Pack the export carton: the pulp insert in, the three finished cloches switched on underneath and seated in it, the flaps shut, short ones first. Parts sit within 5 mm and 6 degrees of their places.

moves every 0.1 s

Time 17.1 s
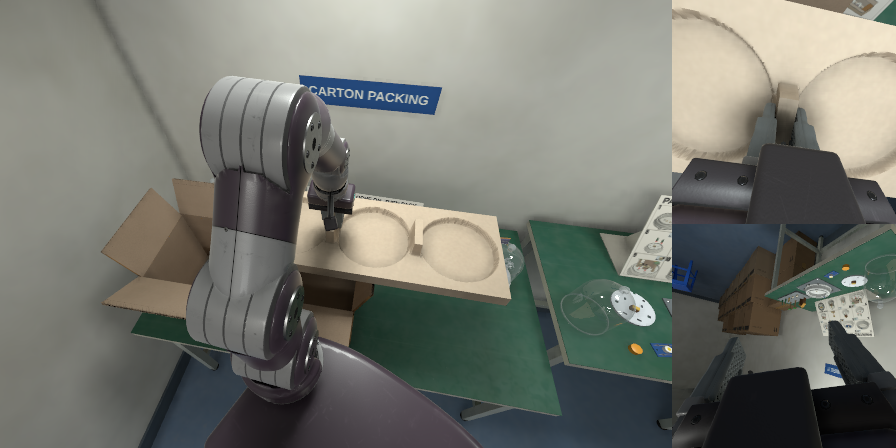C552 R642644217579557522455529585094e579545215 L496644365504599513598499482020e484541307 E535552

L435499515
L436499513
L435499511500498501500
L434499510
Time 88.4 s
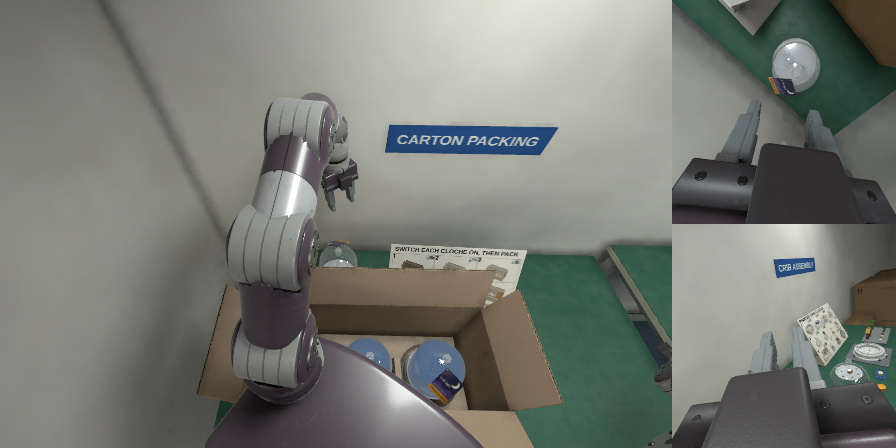C552 R700635308580483557558500418021e620587259 L504660391511599494415506448050e488564338 E535552

L497525496
L496537496498499501500
L495547495497499502500
L494551495498499501500
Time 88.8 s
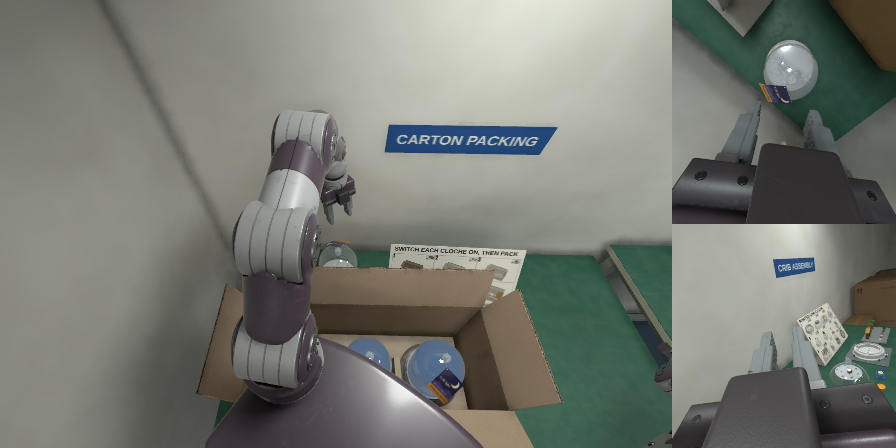C552 R700635308580483557558500418021e620587259 L503675390509599490415503448050e489573344 E535552

L494549494498499501500
L495541495
L497529496499500501500
L498517496
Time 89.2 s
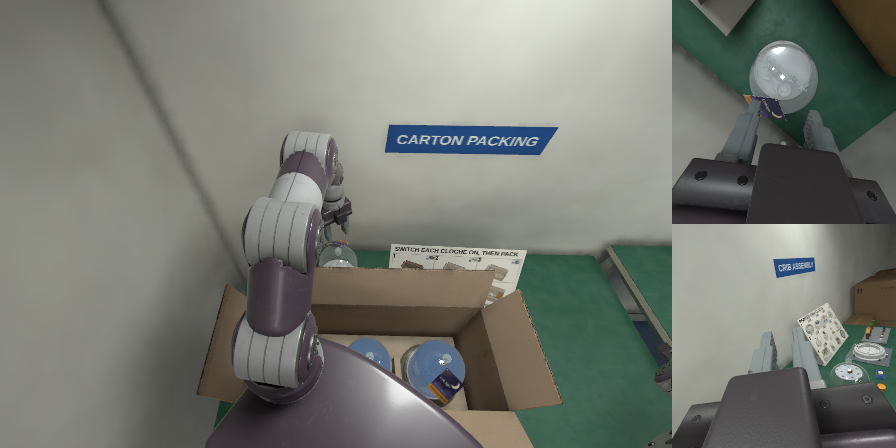C552 R700635308580483557558500418021e620587259 L501694388508599486415500447050e489585350 E535552

L499508498
hold
hold
hold
hold
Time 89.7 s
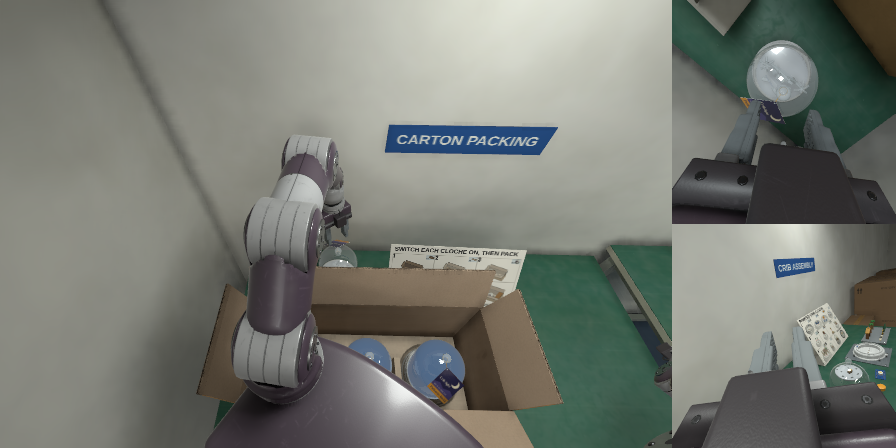C552 R700635308580483557558500418021e620587259 L501696388508599487415500447050e489587350 E535552

hold
L498499500
hold
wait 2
L501505498
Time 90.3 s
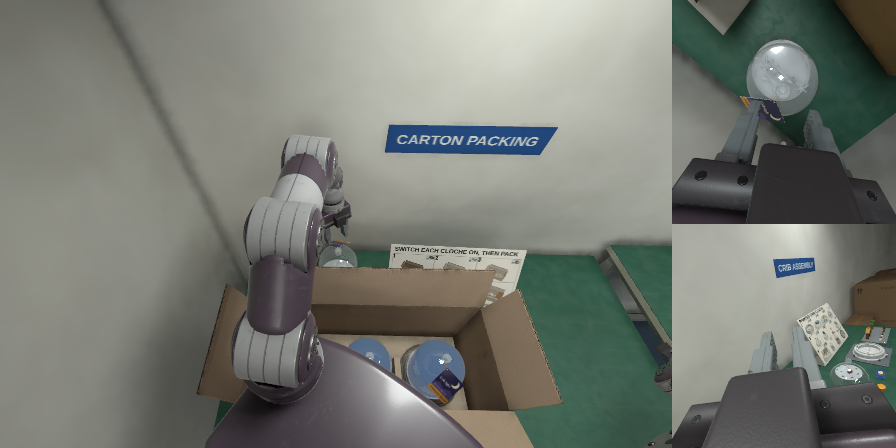C552 R700635308580483557558500418021e620587259 L501696388508599487415500447050e489587350 E535552

L502512497
L502521495
L503528494
L503527495
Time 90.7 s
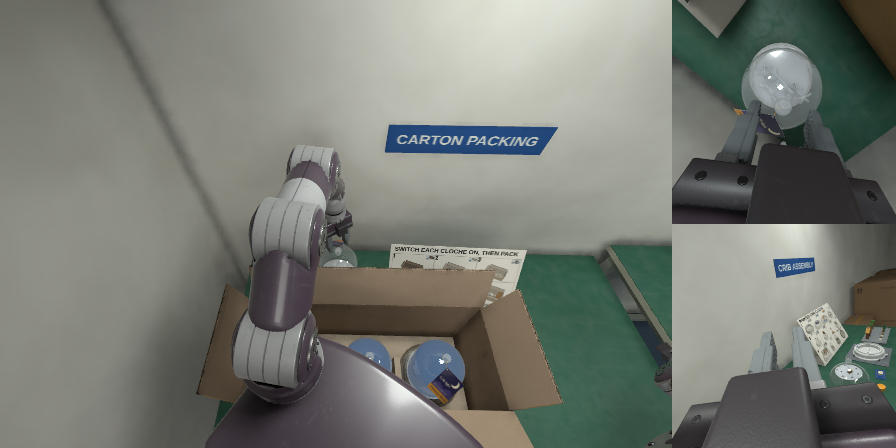C552 R700635308580483557558500418021e620587259 L502707386508599486415499447050e490593352 E535552

L502522496
L501517496
L500513497
L500506499
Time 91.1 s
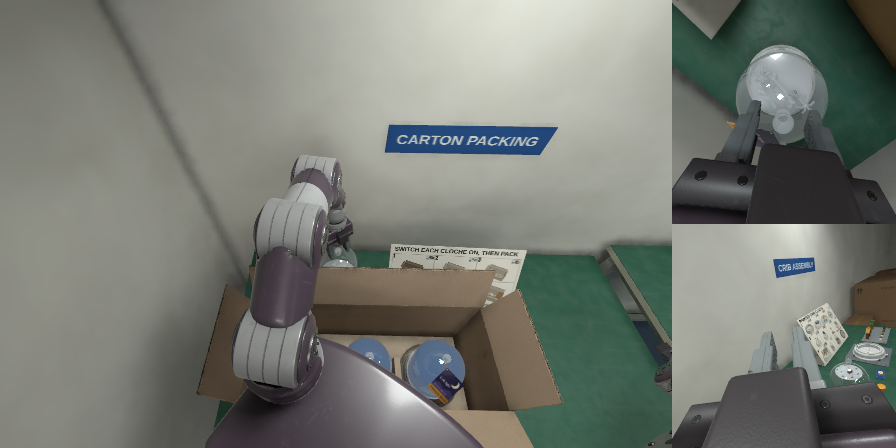C552 R700635308580483557558500418021e620587259 L503714385508599486415499447050e491600353 E535552

L499502499
hold
L499499499500500500460
L500498499500500500460
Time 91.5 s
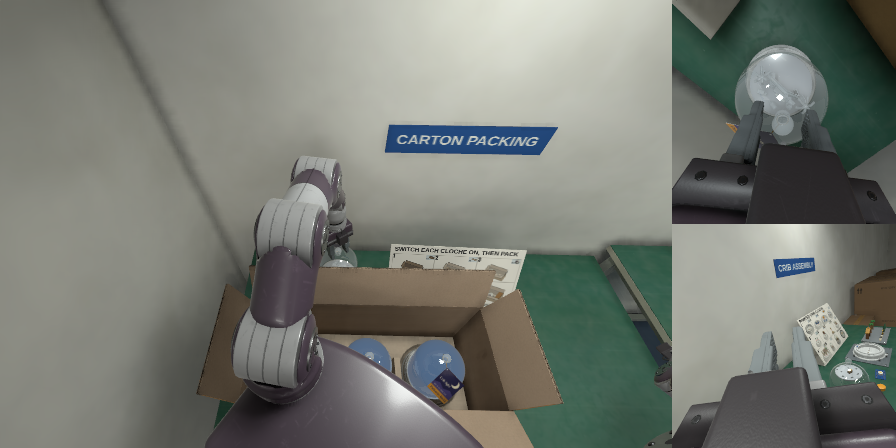C552 R700635308580483557558500418021e620587259 L503714385508599487415499447029e491601353 E535552

L500499499500500500460
L499499499501500499490
L499499499501500499490
L500499500500500500490
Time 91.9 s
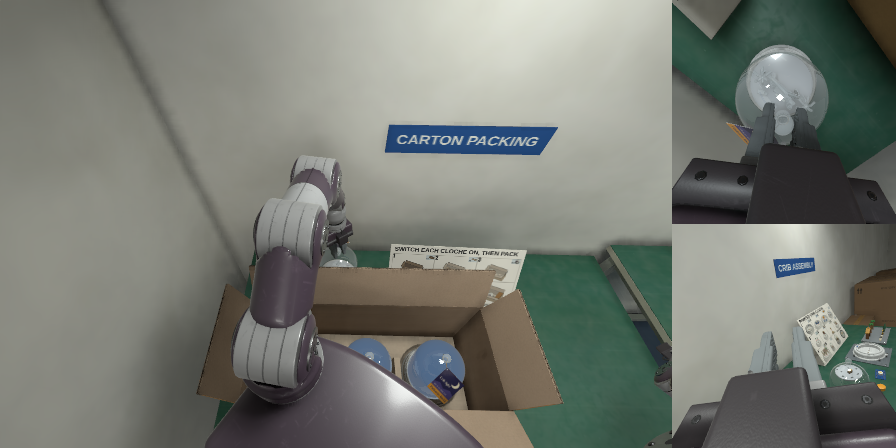C552 R700635308580483557558500418021e620587259 L503714385508599487415500447022e491600353 E535552

hold
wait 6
L500499500
hold
hold
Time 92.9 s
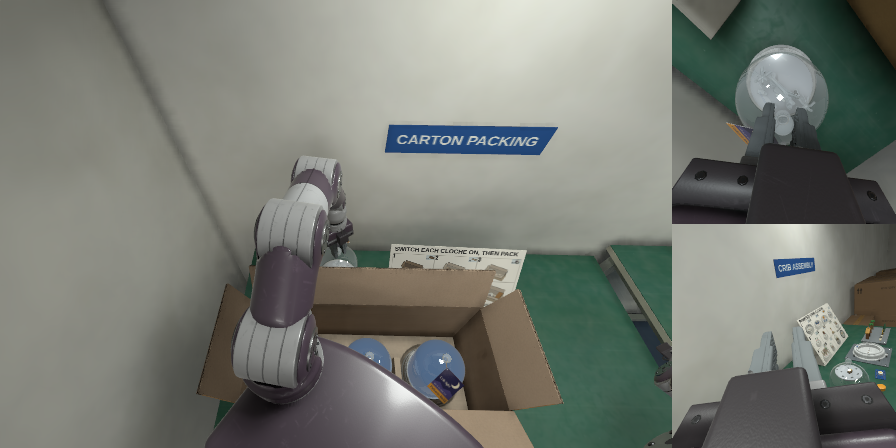C552 R700635308580483557558500418021e620587259 L503714385508599487415499447022e491601353 E535552

L500492500
L500483500
L499471499500498500500
L499460499500494500500
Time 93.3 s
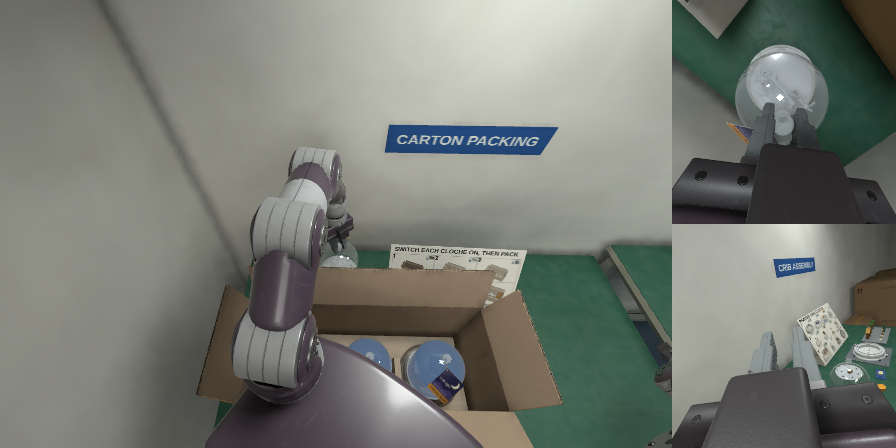C552 R700635308580483557558499418021e620587258 L503705385508599487417500445022e491594351 E535552

L500451499500486500500
L500445499501478500500
L500441498501473500500
L500438497502469500500
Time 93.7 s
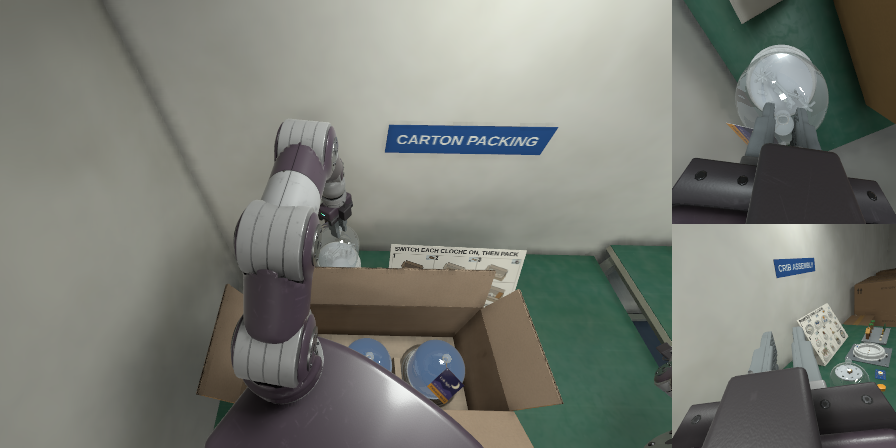C552 R700635308580483557558500418021e620587259 L503681385512599493441501419022e489575344 E535552

L499437495503467500500
L498437493503466500500
L498438493504465499500
L499438494505464498500
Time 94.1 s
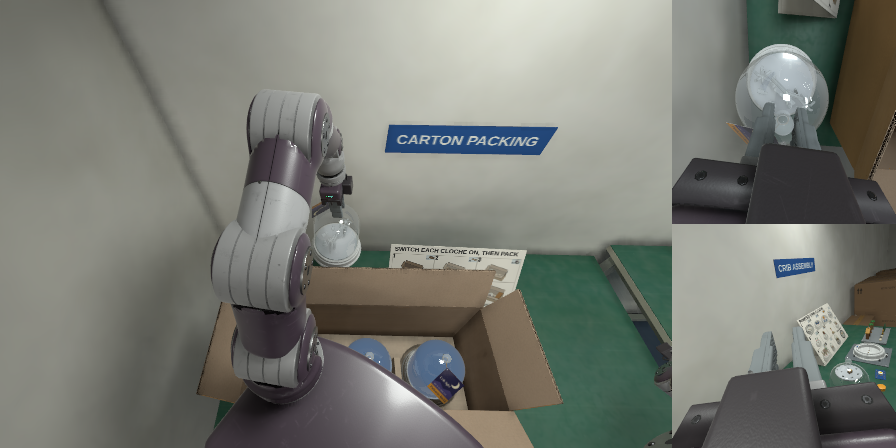C552 R700635308580483557558500418021e620587259 L502654383513599506491507401022e486555328 E535552

L498438493504465496500
L498437493504465495500
L498437494505465494500
L498437494505465493500
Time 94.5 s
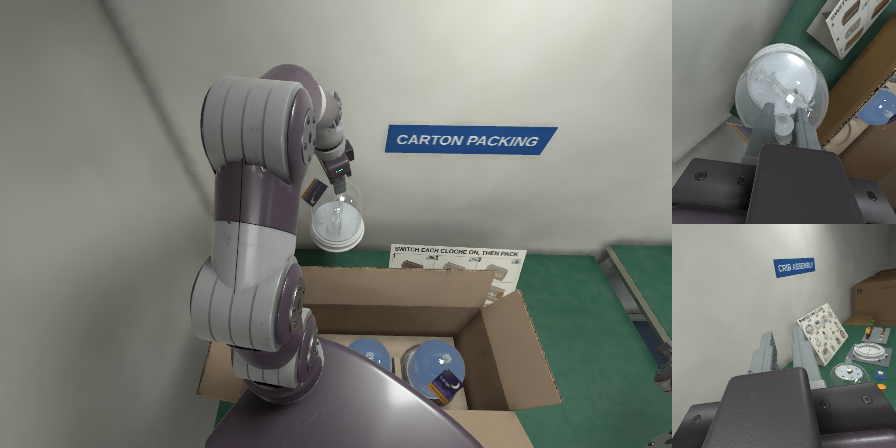C552 R700635308580483557558500418021e620587259 L502627380514597519545511411022e483542309 E535552

L498441494504467492500
L498448494504472493500
L498462496503480495500
L498476498502487496500
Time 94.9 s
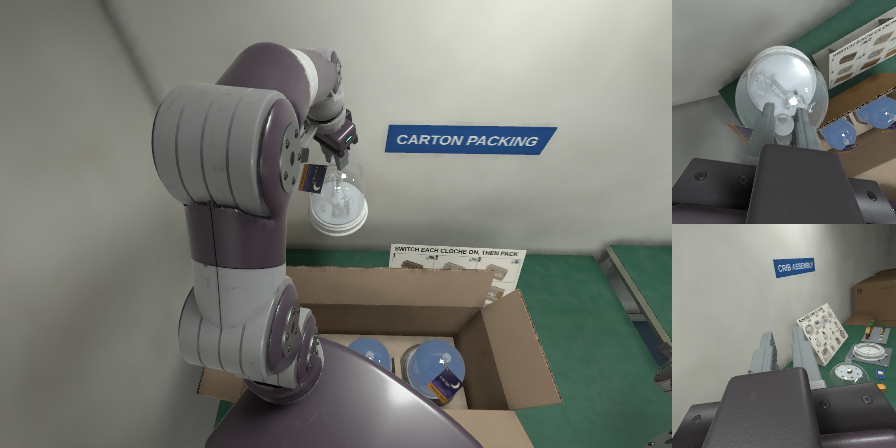C552 R700635308580483557558500418021e620587259 L501608378514595529575509434022e481537296 E535552

L499487500501494498500
hold
hold
hold
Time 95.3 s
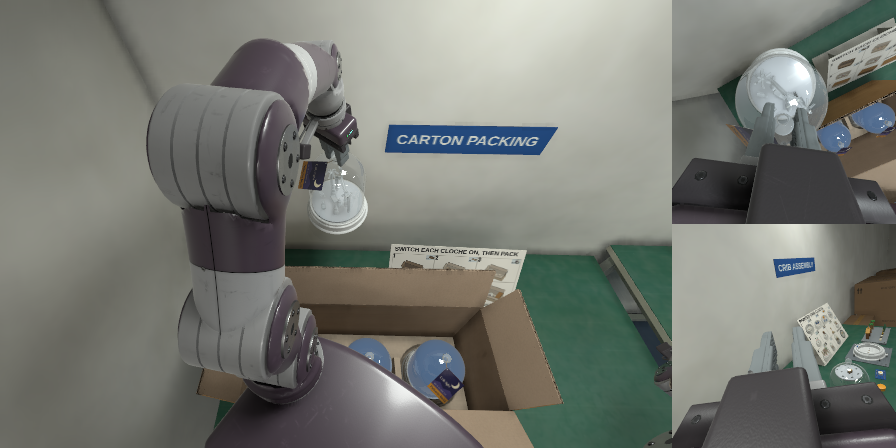C552 R700635308580483557558500418021e620587259 L501606378514595529577508437022e481536294 E535552

hold
hold
L498498498
L498499498
Le500491500
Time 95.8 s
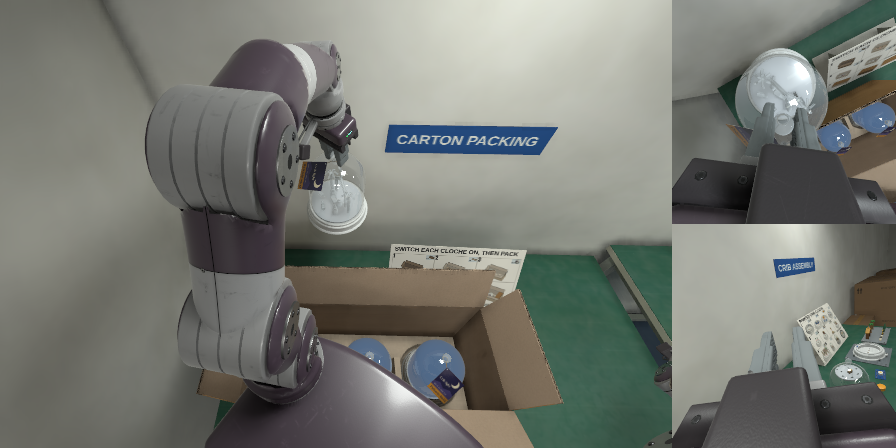C552 R700635308580483557558500418021e620587259 L501606378514595530577508437022e481536294 E535552

L498498499
hold
hold
B499498499
B496492496
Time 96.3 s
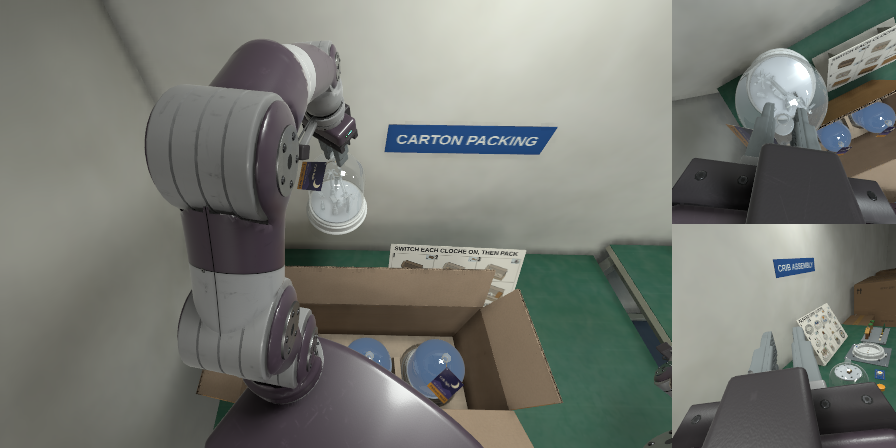C552 R700635308580483557558499418021e620587259 L501606378514595529577508437022e481536294 E535552

B492483491
B487475486
B483467482
B480460478
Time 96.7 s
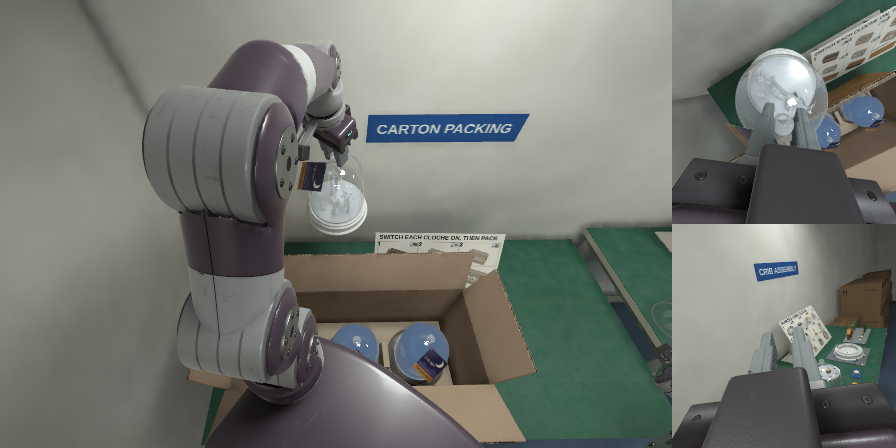C552 R700634307580483557558499418021e619587261 L501606377514595529577508437022e480536294 E535552

B477454474
B473448471
B471445470
B470443468
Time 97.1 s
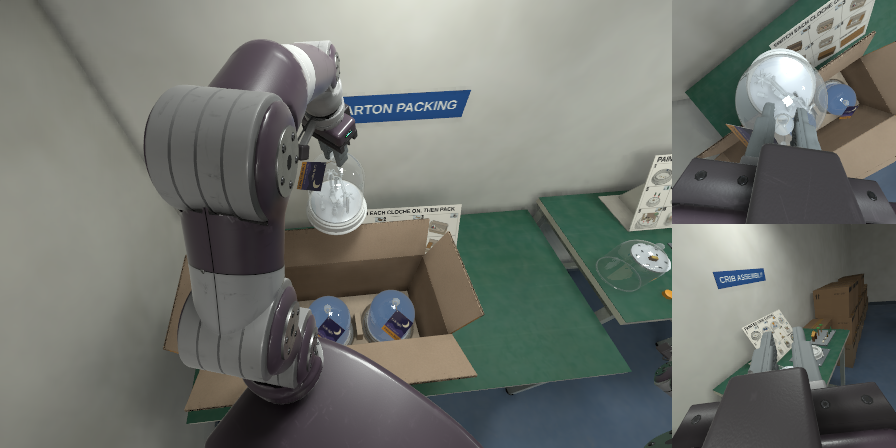C552 R700635308580483557558500418021e618587263 L501606377514595529577508437022e478536296 E535552

B470441467
B469441467
B470442468
B471444469
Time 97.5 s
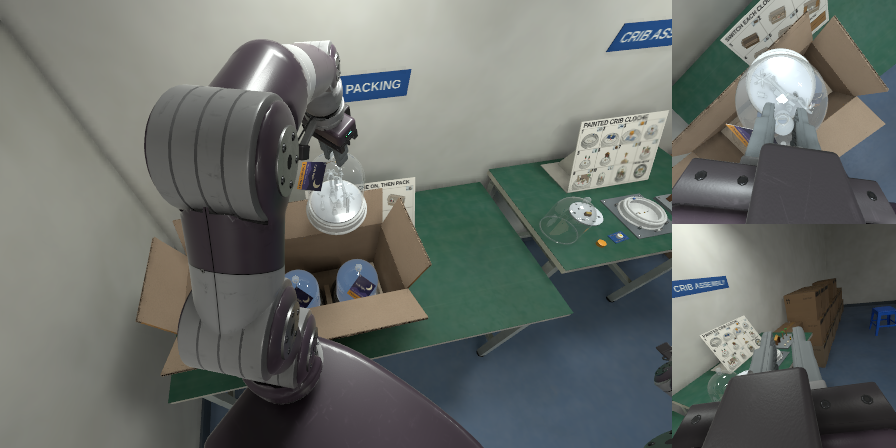C552 R700635308580483557558500419021e618587264 L501606378514595530577509437022e478536297 E535552

B473449471
B476454474
B480460478
B483466481
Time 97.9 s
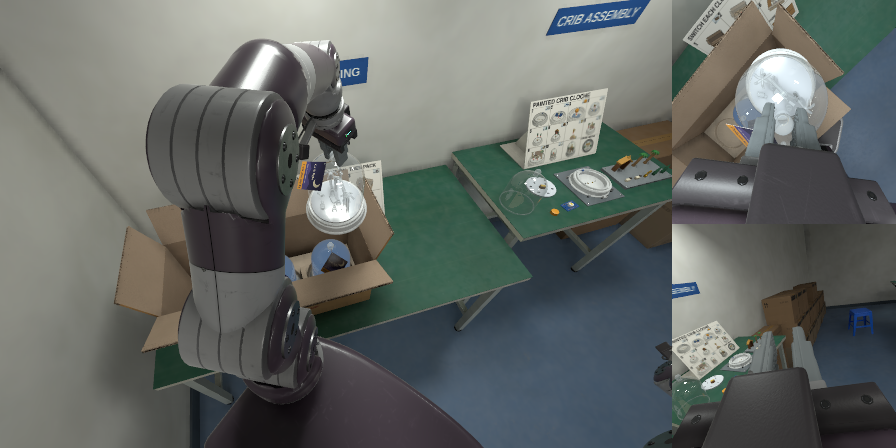C552 R699635309580483557558500419021e618587263 L501606378514595530577509437022e479536297 E535552

B487474485
B491482490
B496491495
hold
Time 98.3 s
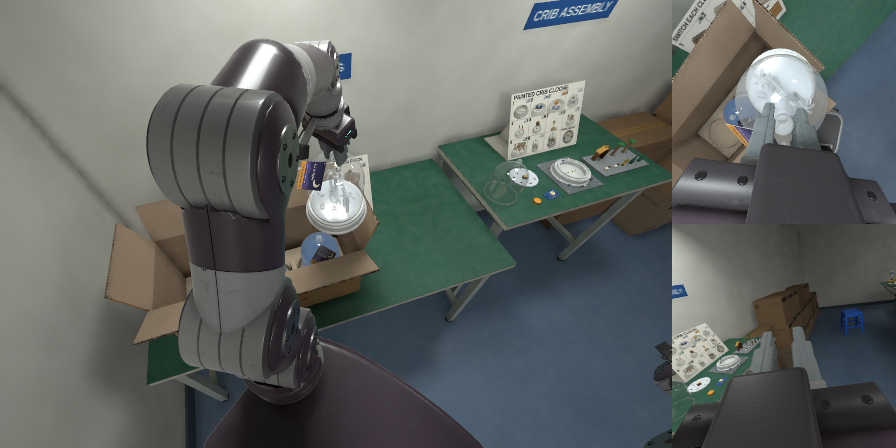C552 R699635309580483557558500419021e619587261 L501606379514594530577509437022e480536296 E535552

hold
hold
hold
hold
